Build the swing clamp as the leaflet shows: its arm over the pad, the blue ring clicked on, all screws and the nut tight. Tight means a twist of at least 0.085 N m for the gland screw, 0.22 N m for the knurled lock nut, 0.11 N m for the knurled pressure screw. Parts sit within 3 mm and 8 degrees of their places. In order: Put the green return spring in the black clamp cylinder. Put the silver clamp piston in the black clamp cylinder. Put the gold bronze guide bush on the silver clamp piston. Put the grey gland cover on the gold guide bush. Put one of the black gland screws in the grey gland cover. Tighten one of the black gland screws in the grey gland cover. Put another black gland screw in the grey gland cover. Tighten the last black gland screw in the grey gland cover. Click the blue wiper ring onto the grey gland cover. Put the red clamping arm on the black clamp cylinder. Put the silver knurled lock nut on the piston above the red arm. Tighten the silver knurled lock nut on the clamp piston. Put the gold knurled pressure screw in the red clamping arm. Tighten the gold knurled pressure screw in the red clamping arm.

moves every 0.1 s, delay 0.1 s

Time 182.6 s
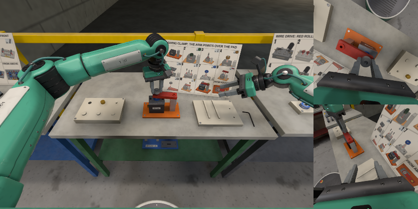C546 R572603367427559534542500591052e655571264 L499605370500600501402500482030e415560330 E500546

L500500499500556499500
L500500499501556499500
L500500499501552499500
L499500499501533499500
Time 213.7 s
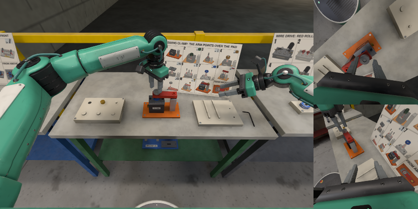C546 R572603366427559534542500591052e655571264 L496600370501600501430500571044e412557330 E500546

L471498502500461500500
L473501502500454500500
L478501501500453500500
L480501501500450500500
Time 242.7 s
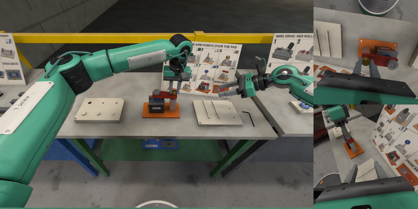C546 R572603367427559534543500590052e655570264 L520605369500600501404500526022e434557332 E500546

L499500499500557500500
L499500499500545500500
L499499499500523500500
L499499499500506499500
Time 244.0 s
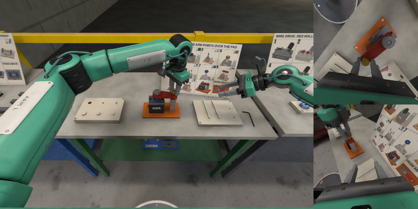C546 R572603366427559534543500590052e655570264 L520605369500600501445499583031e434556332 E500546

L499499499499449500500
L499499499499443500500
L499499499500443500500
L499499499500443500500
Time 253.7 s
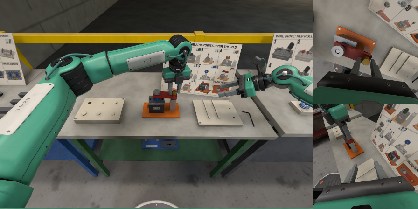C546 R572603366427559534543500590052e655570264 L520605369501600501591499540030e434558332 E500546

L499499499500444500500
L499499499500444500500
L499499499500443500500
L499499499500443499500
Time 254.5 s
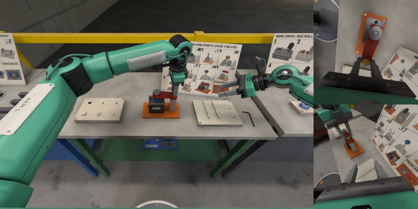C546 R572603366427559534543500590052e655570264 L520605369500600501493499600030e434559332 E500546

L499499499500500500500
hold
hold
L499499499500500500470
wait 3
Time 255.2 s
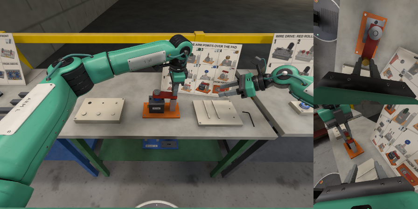C546 R572603366427559534543500590052e655570264 L520605369500600501493499600023e434559332 E500546

L499499499500513499500
L499499499500534500500
L499499499500550500500
L499499499500555500500
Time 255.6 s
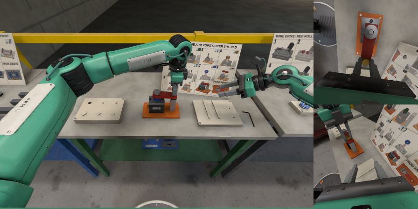C546 R572603366427559534543500590052e655570264 L520606369500600501524499597022e434559332 E500546

L499499499501557500500
L499499499501557500500
L499499499501557500500
L499500499501556499500
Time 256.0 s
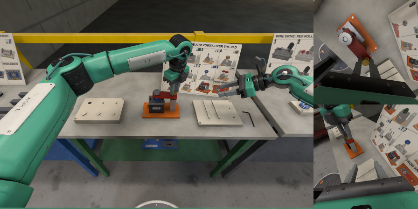C546 R572603366427559534543500590052e655570264 L520605369500600500588500548022e434558332 E500546

L499500499501557499500
L499500499501557499500
L499500499501557499500
L499500499500557499500
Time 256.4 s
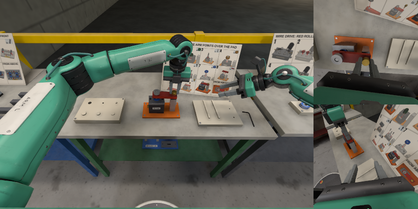C546 R572603367427559535543500590052e655570264 L520605369500600501595500469022e434558332 E500546

L499500499500557499500
L499500499500556499500
L498500499501557499500
L498500499501557500500
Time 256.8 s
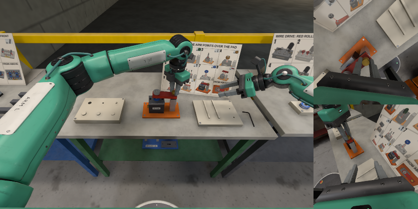C546 R572603367427559534543500590052e655570264 L520606369500600500541500409022e434557332 E500546

L498500499501556500500
L498500500500556500500
L498500500501556500500
L498500500501557500500
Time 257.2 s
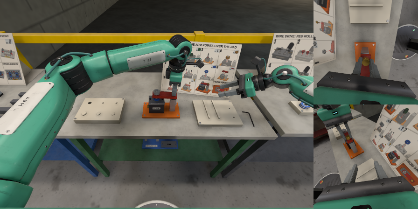C546 R572603367427559535543500590052e655570264 L520606369501600500462500408022e434557333 E500546

L498500499501557500500
L498500499501557500500
L499500500501556500500
L499500500501557500500
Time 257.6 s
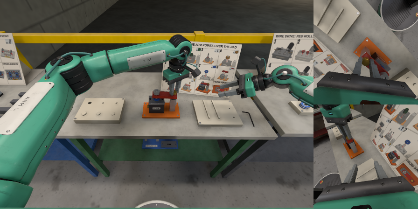C546 R572603367427559534543500590052e655570264 L520606369500600500406500466022e434557332 E500546

L499500499501556499500
L499500499501556499500
L499500499501557499500
L499500499501557499500
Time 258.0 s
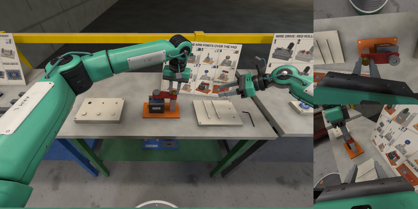C546 R572603367427559534543500590052e655570264 L520606369500600500407500536022e434557332 E500546

L499500499500544500500
L499499499500522500500
L499499499500506500500
hold
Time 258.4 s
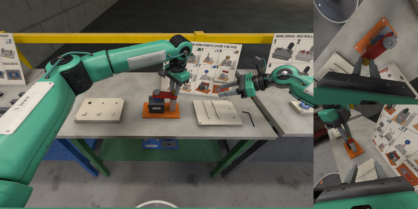C546 R572603367427559534543500590052e655570264 L520606369500600500444500583022e434557332 E500546

hold
hold
L499499499501500500514
L499499499501500500508
hold
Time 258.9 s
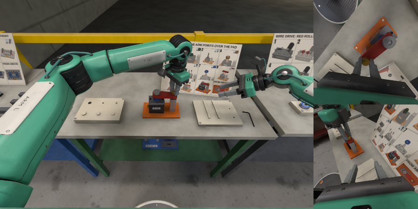C546 R572603366427559534543500590052e655570264 L520606369500600501444499583035e434557332 E500546

hold
L499499499500488499500
L499499499500466499500
L499499499499450499500
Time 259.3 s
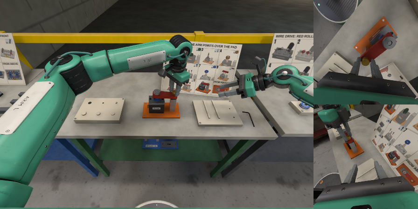C546 R572603366427559534543500590052e655570264 L520606369501600501439499580030e434557332 E500546

L499499499499445500500
L499499498500444500500
L499499498500444500500
L499499499500444499500
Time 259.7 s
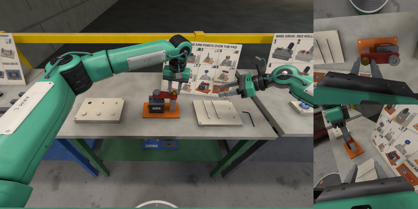C546 R572603366427559534543500590052e655570264 L520606369500600501400500506030e434557332 E500546

L499499499500444499500
L499499499500445500500
L499499499500444500500e503504500
L499499499500445500500
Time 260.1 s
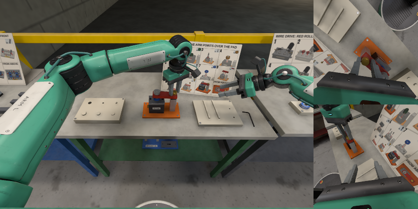C546 R572603366427559534543500590052e655571264 L520606369500600501427501431030e434557332 E500546

L499499499500445499500
L499498499500444499500
L499499499500444499500
L499499499500444500500
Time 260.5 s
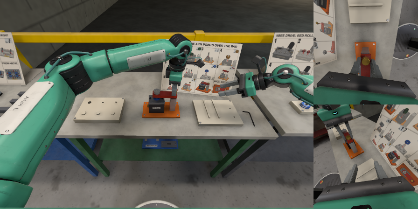C546 R572602367427559534543500590052e655570264 L520605369501600501499501400030e434557332 E500546

L499499499500444500500
L499499499500457500500
L499499499500478500500
L499499498500494500500
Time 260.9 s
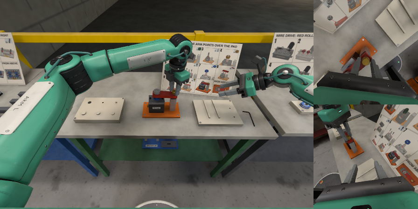C546 R572602366427559534543500590052e655570264 L520605369500600501560501420030e434557332 E500546

hold
L499499499
L499499499500501499470
hold
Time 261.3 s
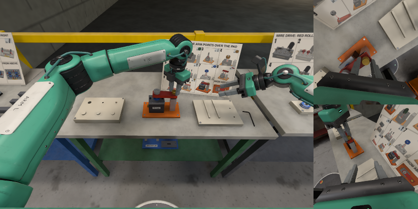C546 R572602367427559534543500590052e655570264 L520605369500600501564500424030e434557332 E500546

L499499499500500500500
hold
L499499499500512500500
L499499499500534500500
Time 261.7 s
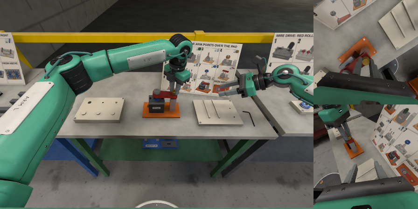C546 R572602367427559534543500590052e655570264 L520605369501600501563500422023e434557332 E500546

L499499499500550500500
L499499499501554500500
L499499499501556500500
L499499499501556500500
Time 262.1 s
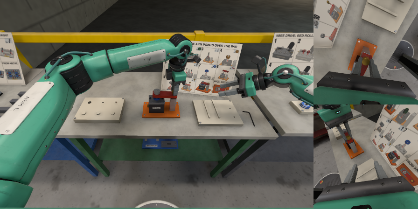C546 R572602367427559534543500590052e655570264 L520605369500600500498500400023e434557332 E500546

L499500499501556500500
L499500499501555500500
L499500499501555499500
L499499499501556499500
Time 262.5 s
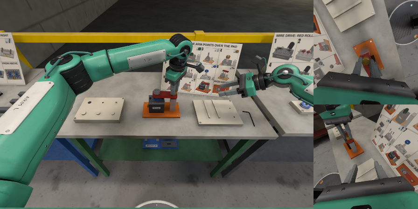C546 R572602367427559534543500590052e655570264 L520605369500600500426500432023e434557332 E500546

L499500499501556499500
L499500499501556500500
L499500499501556500500
L499500499501556499500
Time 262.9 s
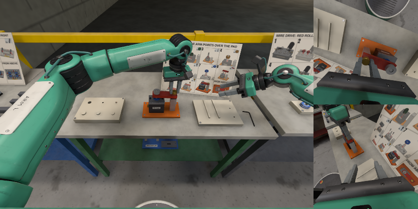C546 R572602367427559534543500590052e655570264 L520605369500600500400500497023e434556332 E500546

L499500499500555499500
L498500499500556500500
L498500500501544500500
L497500501501523500500
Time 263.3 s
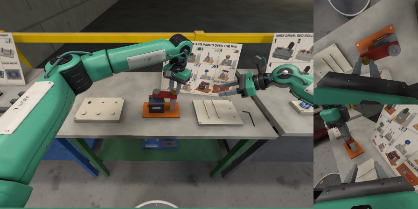C546 R572602367427559535543500590052e655570264 L520605369501600500434500575023e433557333 E500546

hold
hold
hold
hold
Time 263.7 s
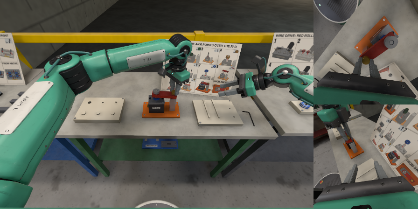C546 R572602367427559535543500590052e655570264 L520605369501600501444500583022e433557333 E500546

L498500503500496501500
L498500505500493501500
L498500504500494501500
hold
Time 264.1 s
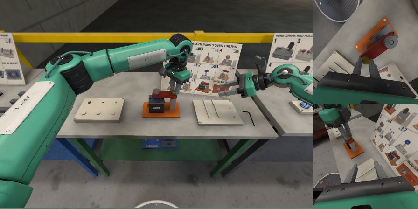C546 R572602367427559534543500590052e655570264 L520605370501600500439500580022e435556332 E500546

L497500500501499500500
hold
hold
L498500500
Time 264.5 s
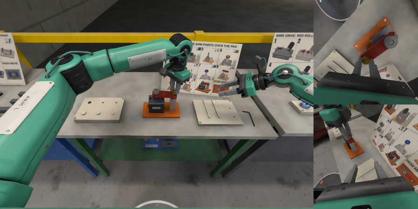C546 R572602367427559535543500590052e655570264 L520605370501600501439500579022e434556333 E500546

hold
hold
L498500500500499500500
L498500500500498500500
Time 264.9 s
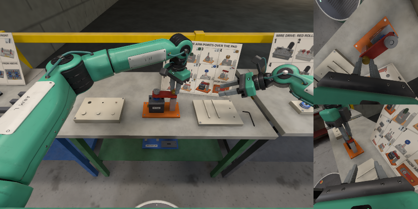C546 R572602367427559535543500590052e655570264 L520605370501600501438500579022e434556333 E500546

hold
hold
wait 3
L498500499500500500518
hold
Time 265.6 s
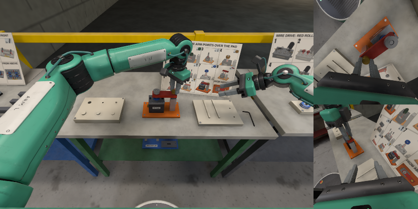C546 R572602367427559534543500590052e655570264 L520605370501600501437500578022e434556332 E500546

hold
hold
hold
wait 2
L499492499
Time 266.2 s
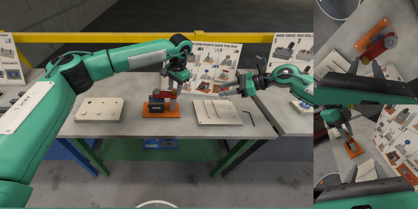C546 R572602366427559534543500590052e655570264 L520605370501600501438500578040e434557332 E500546

L498484499
L493480497501500500500
L486481495503500499500
L476483495509500496500
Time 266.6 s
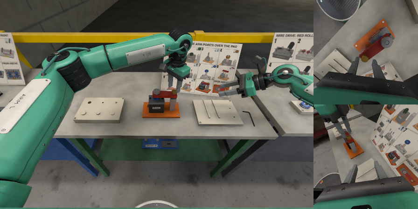C546 R572602366427559534543500590052e654570264 L518599370501600503438499578040e431553332 E500546

L468486494514499494500
L463487492517500494500
L464487492518500494500
L465487493518500494500
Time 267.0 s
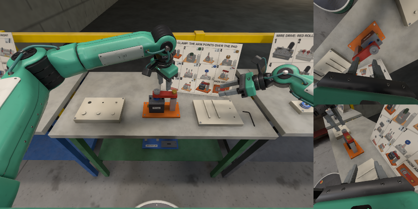C546 R572602366427559534543500590052e655570264 L506594368508597522437488577040e415551330 E500546

L465486493518500494500
L464486493518500494500
L464486492518500494500
L464486492518500495500
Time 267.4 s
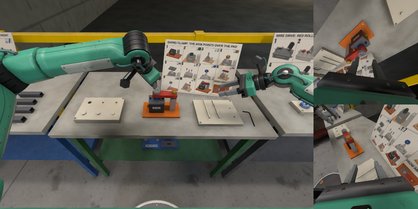C546 R572602367427559534543500590052e655570264 L490587365518584551435472570040e389550320 E500546

L466486493518500496500
L473489494514500496500
L481492496510500497500
L490495498
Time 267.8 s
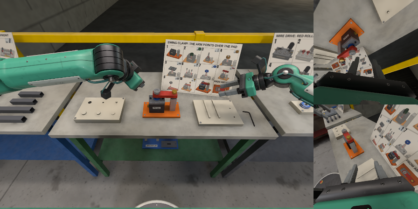C546 R573602367427559535543500590052e655570264 L478583363522571567433461563040e375552312 E500546

hold
L499499499
hold
hold
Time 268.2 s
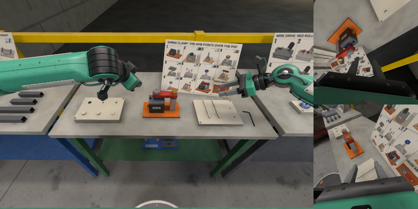C546 R572602367427559534543500590052e655570264 L477582362522570568433461563040e374552311 E500546

hold
hold
hold
hold
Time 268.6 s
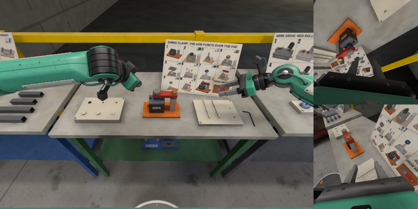C546 R572602367427559534543500590052e655570264 L477582362522570568433461563040e374552311 E500546

hold
hold
hold
hold
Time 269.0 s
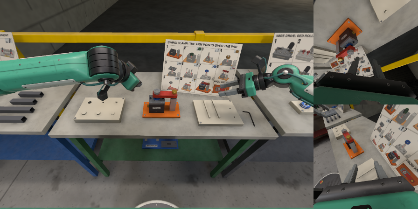C546 R572602367427559534543500590052e655570264 L477582362522570568433461563040e374552311 E500546

done
